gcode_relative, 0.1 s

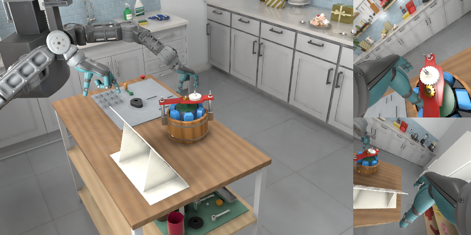R 399 -401 494, 0 0 -100, 98 18 0, 72, tips 15 -12 123, 16 105 124, 7 44 75, -10 40 66. L 663 125 247, -1 0 -100, -76 -65 1, 90, tips 15 5 125, 24 -100 125, 6 -99 125, -10 -40 66. Base. Camera 783 -1484 1035, -10 85 -51, 99 8 -6

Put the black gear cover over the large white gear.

T1 G91 G1 X0.0 Y0.0 Z0.0 A0.0 B0.0 C0.0 S71.4
T2 G91 G1 X-18.2 Y14.6 Z-4.2 A0.1 B-0.4 C0.3 S90.9
